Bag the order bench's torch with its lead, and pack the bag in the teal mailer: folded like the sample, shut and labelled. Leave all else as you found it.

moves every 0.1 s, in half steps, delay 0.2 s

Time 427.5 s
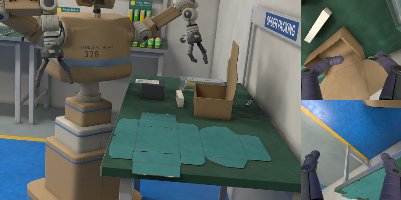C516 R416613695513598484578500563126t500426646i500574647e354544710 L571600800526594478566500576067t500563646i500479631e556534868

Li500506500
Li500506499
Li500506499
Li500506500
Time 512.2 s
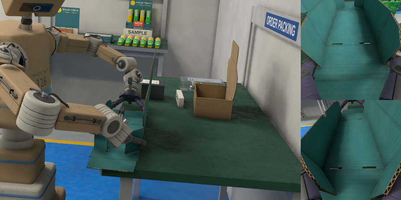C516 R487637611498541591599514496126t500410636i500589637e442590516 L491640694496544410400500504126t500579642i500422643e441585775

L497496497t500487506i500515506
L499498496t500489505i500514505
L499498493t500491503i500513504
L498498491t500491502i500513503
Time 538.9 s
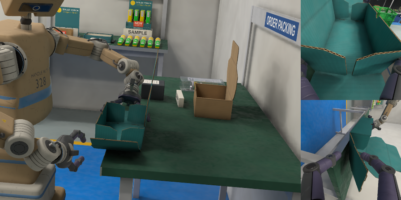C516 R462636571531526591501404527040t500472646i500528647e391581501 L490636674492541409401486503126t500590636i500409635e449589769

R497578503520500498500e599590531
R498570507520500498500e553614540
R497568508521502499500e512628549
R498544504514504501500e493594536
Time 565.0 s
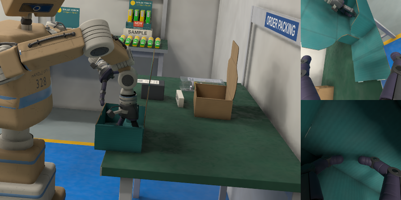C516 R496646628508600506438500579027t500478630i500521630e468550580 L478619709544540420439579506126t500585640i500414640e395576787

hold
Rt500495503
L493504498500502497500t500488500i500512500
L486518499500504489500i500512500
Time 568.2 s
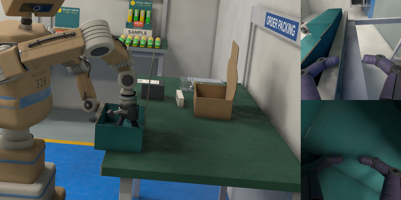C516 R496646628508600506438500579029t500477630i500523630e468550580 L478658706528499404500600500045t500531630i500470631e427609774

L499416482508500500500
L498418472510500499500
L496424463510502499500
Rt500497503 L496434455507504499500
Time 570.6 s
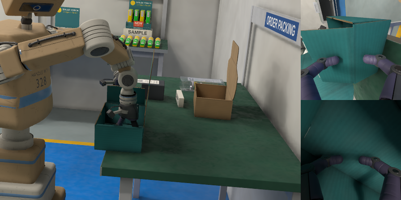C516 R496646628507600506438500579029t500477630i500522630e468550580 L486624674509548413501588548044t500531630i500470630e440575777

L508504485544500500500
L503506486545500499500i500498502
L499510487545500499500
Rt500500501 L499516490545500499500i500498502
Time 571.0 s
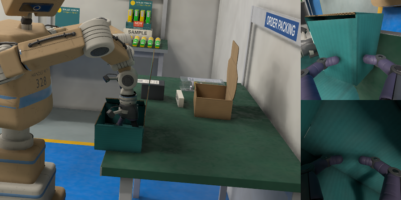C516 R496646628507600506438500579029t500477630i500522630e468550580 L489625672508573432501568573044t500531630i500470630e452565767

L498526491545500499500e544446408
L496534493543498499500
L496542496538498497500
L500540500531498493500i500500501
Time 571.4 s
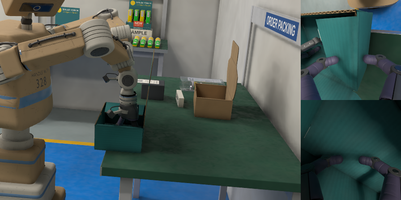C516 R496646628507600506438499579029t500477630i500522630e468550580 L489630671508591458502542591046t500531630i500468631e461553751

L501534504528498486500i500501501
Rt500500501 L505522506526498478500i500502500
L507514507525498477500i500503500
L505512509524498476500i500504499
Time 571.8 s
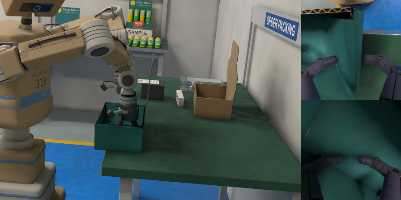C516 R496646628507600506438499579029t500477630i500522630e468550580 L490638672516597480502520598048t500531630i500467632e467549735

L505512509522498477500
L507512507521498478500i500504499
L505508506516498482500
L501504504510498488500i500503499
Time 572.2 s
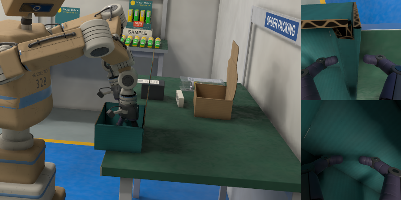C516 R496646628507600506438499579029t500477630i500522630e468550580 L492641674532595497503502600046t500531630i500468631e469547723

L500502503506500495500
hold
hold
Lt500497500i500501500
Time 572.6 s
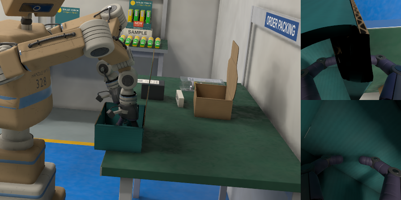C516 R496646628507600507438499579029t500477630i500522630e468550580 L493642675539592503502495600045t500531630i500469630e469547715

L499498501
Rt500501500 Lt500493500i500500501
hold
L497496500
L499496499497498500500t500498500i500500499
L499496499t500498500i500500499
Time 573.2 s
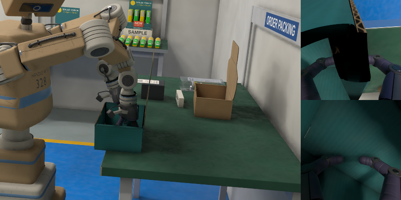C516 R496646628507600507438499579028t500478630i500522630e468550580 L493642675539592503502495600040t500525630i500468631e469547715

hold
Rt500499500 L497496500t500502500i500503500
Lt500500498i500509498
L499496501t500496497i500516495
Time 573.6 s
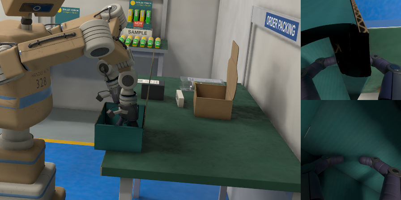C516 R496646628507600507438499579028t500478630i500522630e468550580 L493642675539592503501497600039t500523630i500467631e469546715

Lt500492496i500518493
L499494501
Rt500500501 L499494501499500499500t500494498i500515494
L498496504
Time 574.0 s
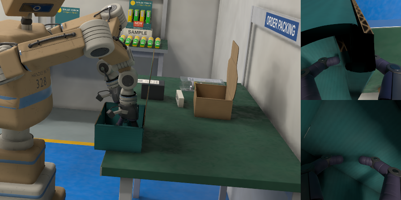C516 R496646628507600507438499579028t500478629i500522630e468550580 L493642675539592502501497600030t500520627i500473629e469546715

Lt500496500i500514495
Rt500499501 Lt500496499i500515494
Lt500495499i500516494
hold
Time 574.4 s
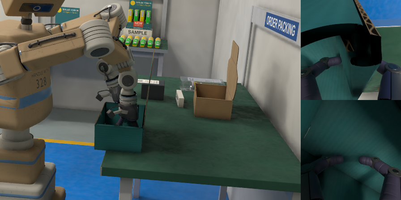C516 R496646628507600507438499579028t500478630i500522630e468550580 L493641674540592502501498600023t500516626i500475629e469546716

Li500516493
Lt500495498
hold
hold
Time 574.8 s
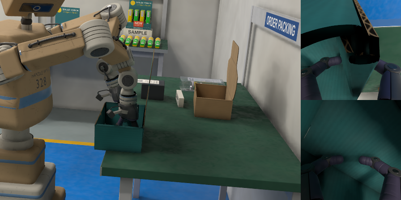C516 R496646628507600507438499579028t500478630i500522630e468550580 L493641674540592501501498600022t500515627i500476630e469546716

hold
hold
Lt500494497i500519491
Lt500493497i500520491
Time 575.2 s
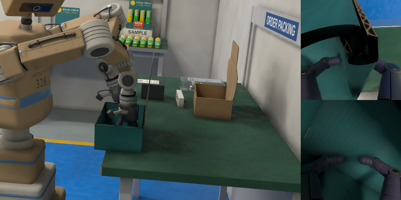C516 R496646628507600507438499579028t500478630i500522630e468550580 L493641674540592501501498600022t500514627i500476630e469546716

Lt500492496i500521490
Lt500491496
Lt500491496
Lt500490496i500517491
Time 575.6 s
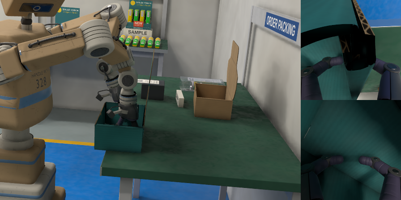C516 R496646628507600507438499579028t500478630i500522630e468550580 L493641675540592502501498600016t500513627i500480629e469546716

Rt500499501
L497496497t500490496i500514493
Lt500490496
Lt500491497i500512494
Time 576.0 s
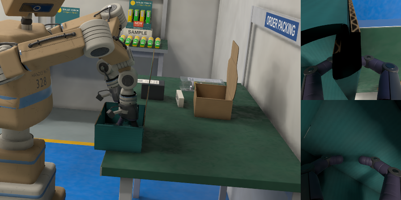C516 R496646628507600506438499579028t500478630i500522630e468550580 L493641675540592502501497600005t500510626i500488627e469546716

L497506494503502500500t500493498i500509496
L497514494507502502500t500495498i500507497
L497520494507500502500t500496499i500505498
L499522496506500500500t500497499i500503499
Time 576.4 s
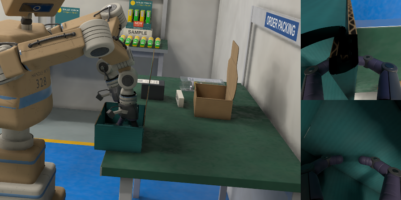C516 R496646628507600506438499579028t500477630i500522630e468550580 L493641676540592502502497600005t500509627i500488628e469546716

L499520496i500502500
L496516496t500497500
L496516496t500498501e502506490
Ri500509506 L499518496e502510487
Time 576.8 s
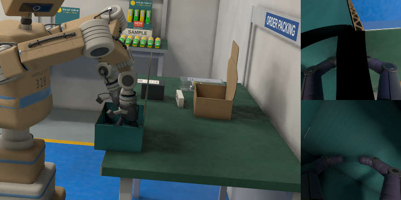C516 R496646628507600506438499579028t500477630i500522630e468550580 L493644676540592506502493600005t500510627i500488628e470548713

L499516496t500498500
hold
hold
R496494493506520495500 L497508497i500501500
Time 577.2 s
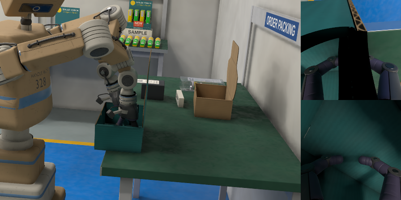C516 R496646628507600507438499579028t500477630i500522630e468551580 L493645675538592506502493600005t500510628i500488628e470548712

R499480490517540489500 L497502497
R509476492522544485500 L499498496
R520480492522542485500t500501500i500499499 L497496497
R530494491522538485500i500494496e502512460 L497496497
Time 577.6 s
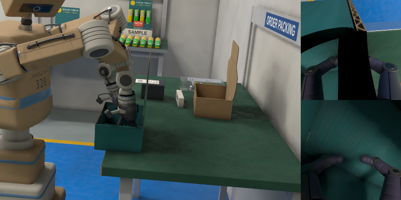C516 R496644627512599511450496587035t500477631i500528635e468550575 L493645675538592506502493600006t500511628i500488628e470548713

R539502492521534484500i500492495e503516468 L501498499t500496499i500503499
R546502493515524489500 L516498499t500497499i500502499
R548502496507512493500i500497498 L531498498t500499500i500501500
R550500498503504497500t500499500 L543498499
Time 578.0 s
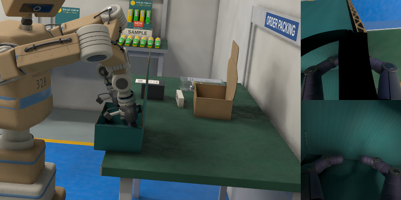C516 R504643626527594521476486596031t500478630i500525633e468552565 L493644675539592506502493600006t500510629i500487629e470547712

R550498498 L547498501
R548498499 L550498501t500498499i500502499
R548498499 L551498499
R548498499 L550498498
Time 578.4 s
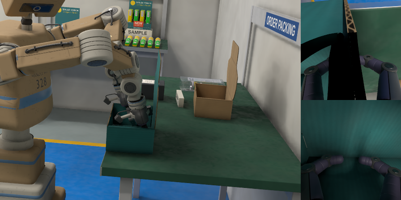C516 R515643625531593522481483597028t500478630i500522631e469555566 L502644675539592506502492600006t500510630i500487630e470549713

R547498498 L548498499
R547498498 L548498499
R548496499 L550498498
R548498499 L550498498e502510482
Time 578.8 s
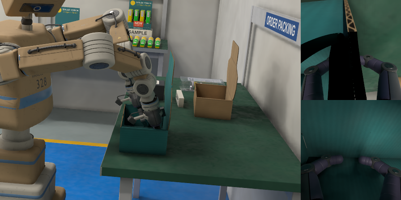C516 R526643625530593522481483597029t500477630i500522631e470558570 L513644675539592506502492600006t500510629i500487630e471551713

R544498498 L545498499
R526496498 L527498500
R507498499
hold
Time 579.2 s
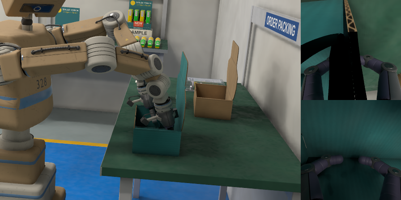C516 R536643624530593523481483597029t500477630i500522631e471562578 L524644674539592506502492600006t500510629i500487629e472553710

L497498500
hold
Rt500500499
R496496501
R496496501500502500500 L497500503
hold
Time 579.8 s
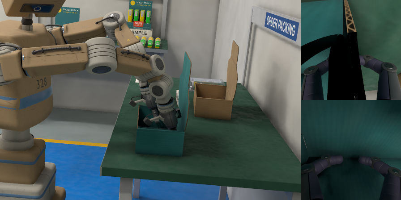C516 R538643624531592522481483597029t500477630i500522631e471562579 L525644674539592506502493600006t500510629i500487629e472554710

Rt500500501
hold
Li500503499
R493490501 Lt500499500i500502500
R487478501 Lt500501500i500501500
R480462499 Lt500502500i500498500
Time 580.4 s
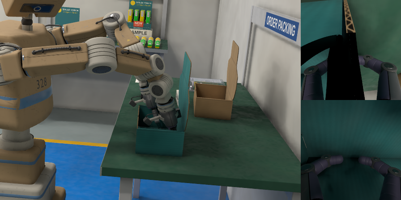C516 R538643625531592522482483597029t500477630i500522631e471562579 L525644674539592506502493600006t500510629i500487629e472554710

R476444500e489456488 Lt500505500i500496500
R476428500 L496488501t500513500i500488500
R479416501 L496468501t500514502i500487501
R480410496 L499446501i500491501
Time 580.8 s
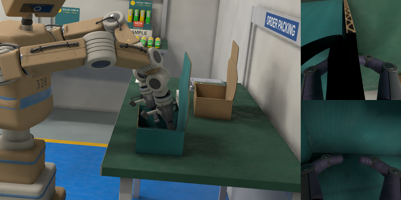C516 R535636625531592522482483597029t500477630i500522631e470556576 L525644674539592506502493600010t500512629i500485630e472554710

R475408490499500501500 L499428501t500505501i500497500
R460422474497502503500 L493418504t500502500
R440444449494506505500 L487414509500500503500t500501499
R425458430493508507500 L471418524498500504500
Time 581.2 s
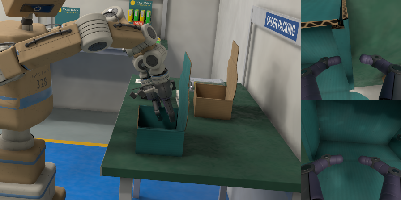C516 R530617624531592522482483597029t500477630i500522631e465544573 L525634674540592506502493600034t500525631i500474630e470548711

R421470423491508505500 L447434546498500507500e471452557
R421474420490508507500e462468435 L431444564498500510500e464454574
R421476420491508508500e459472440 L423450570497500511500
R420478422491510508500 L422454572495500513500e451466580
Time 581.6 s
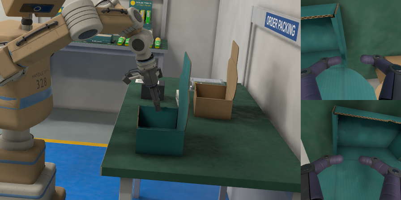C516 R516607610530594516487487598029t500477630i500522631e458535559 L519617680537593505502494600035t500526630i500474630e464537719

R420476419490510509500 L420454573497500514500e440462577
R419474417490510509500e441472451 L419452572497498514500
R421476420491508508500e438474454 L421454570497498514500
R427478429491508508500e447486457 L429458565497500511500
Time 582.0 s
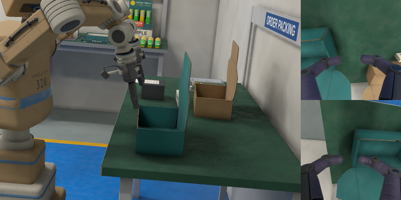C516 R499602593526596508495493600029t500477630i500522631e447529545 L502607695530595502503497600035t500526630i500474630e452528738

R442482442493508507500e460494469 L443466553498500510500
R459488459494506505500 L460478537500500508500e465492527
L481488518
R496498496 L494496503
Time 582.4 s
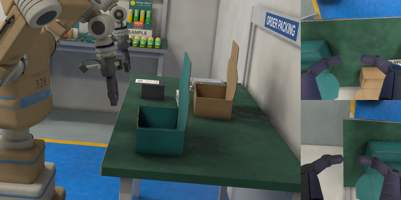C516 R484598577523597501501498600029t500477630i500522631e435525534 L487598708523597499503500600035t500526630i500474630e440526752

hold
R497498500
B500502499
B501508497
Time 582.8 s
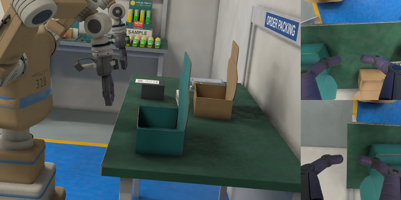C516 R482597575521598500502500600029t500477630i500522631e433525533 L485597710521598499503500600035t500526630i500474630e437525754

B503517495
B505526492
B506534489
B507540486
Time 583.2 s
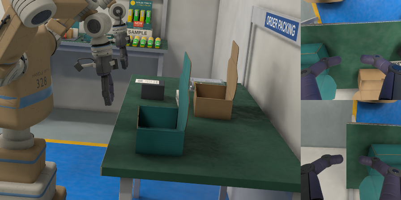C516 R482597577521598500503500600029t500477630i500522631e433525536 L486597712521598500504500600035t500526630i500474630e439525757

B508548484
B509554482
B510560480
B512564478
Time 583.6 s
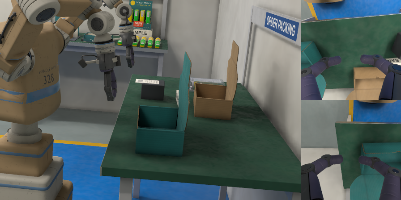C516 R483597591521598499507500600029t500477630i500522631e432525552 L492597726521598499508500600035t500526630i500474630e447525772

B512566478
B512569477
B512570476
B513569477
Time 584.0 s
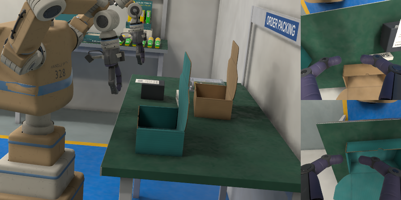C516 R485597612521598497513500599029t500477630i500522631e432525576 L503597747521598497514500599035t500526630i500474630e460525795

B512568478
B511565478
B511559480
B510555482
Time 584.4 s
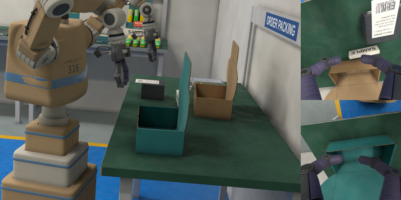C516 R489597636521598496520500598029t500477630i500522631e433525604 L517597768520598496521500598035t500526630i500474630e477525820

B508549484
B507543485
B506535488
B505527491
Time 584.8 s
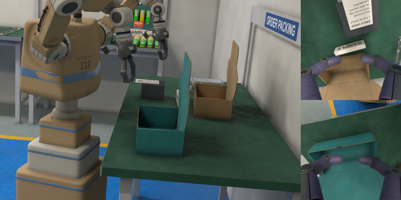C516 R494597654520598495526500597029t500477630i500522631e436525625 L528598785520598494526500596035t500526630i500474630e492525838

B503518494
B501509497
hold
hold
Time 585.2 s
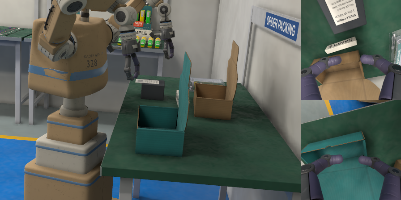C516 R496597664520598494528500596029t500477630i500522631e438525636 L535598794520598494529500596035t500526630i500474630e500525847

hold
hold
Li500500501
Lt500506506i500493507
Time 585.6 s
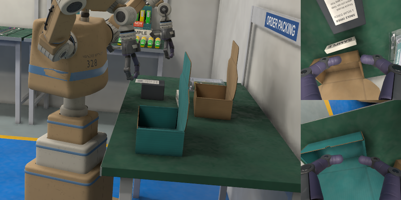C516 R496597664520598494528500596029t500477630i500522631e438525637 L535597793520598494529500596035t500526630i500474630e500525848

Lt500519514i500478515
Lt500536516i500466516
Lt500536510i500463510
Lt500526503
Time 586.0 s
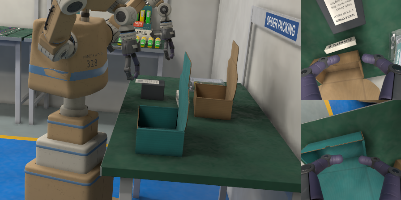C516 R496597664520598494528500596029t500477630i500522631e438525637 L535597794520598494529500596049t500533637i500467637e500525848

Lt500515499i500484499
Lt500508499
hold
hold
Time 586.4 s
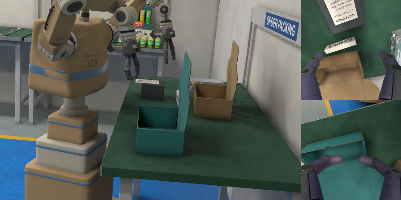C516 R496597664520598494528500596029t500477630i500522631e438525637 L535597794520598494529500596123t500570647i500430647e500525848

Rt500493507i500507507
Rt500479514i500524515
Rt500461516i500536516
Rt500457509i500540509
Ri500527503
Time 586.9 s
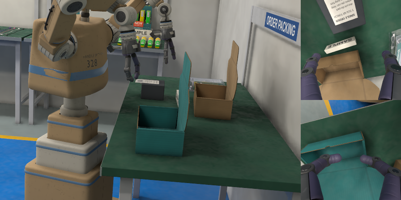C516 R496597664520598494528500596043t500470637i500530638e438525637 L535597794520598494529500596126t500575646i500426646e500525848

Rt500484499i500518499
Rt500495499i500509499
hold
Rt500506500i500493500 L501498507t500493500i500508500
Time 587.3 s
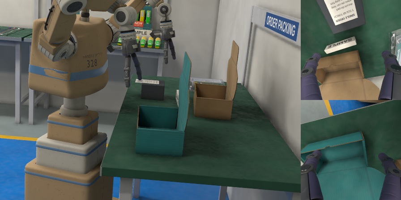C516 R496597664520598494528500596126t500427647i500569648e438525637 L535597794520598494529500596126t500574646i500426646e500525848

Rt500512500i500488500 L514502528500496500500t500488500i500512500
Rt500512500 L532504552499492499500t500488500i500512500
Rt500509499i500490499 L548508576500490497500t500491500i500511500
Rt500506499i500490499 L557510592500488497500t500493500i500511500
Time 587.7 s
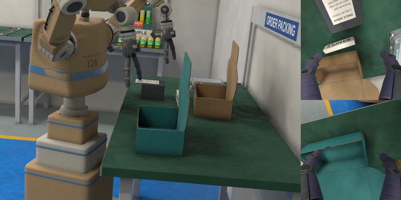C516 R496597664520598494528500596119t500432647i500567648e438525637 L536598796520598494528500596118t500568647i500433647e500526850

Rt500505500i500489500 L561510599500486497500t500495500i500512500e496528537
Rt500506500i500488500 L561510599500486497500t500495500i500511500e496524531
Rt500507500i500488500 L561510596502486496500t500494500i500504500e502522523
Rt500508500i500488500 L562512597503486497500t500493500i500504500e505520514
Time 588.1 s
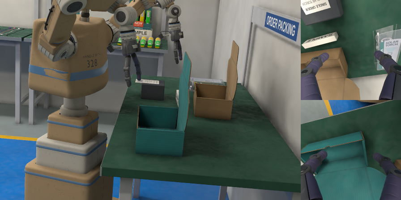C516 R496597664520598494528500596096t500442646i500554647e438525637 L548600814521598495520501598094t500557647i500447647e499532859

Rt500508500i500488500 L561510599503486497500t500492500
Rt500508500i500488500 L560508595502486496500t500502500i500505500
Rt500507500i500488500 L549508580502488496500t500499500i500511499
Rt500508500i500488500 L537504561502492496500t500498500i500501500
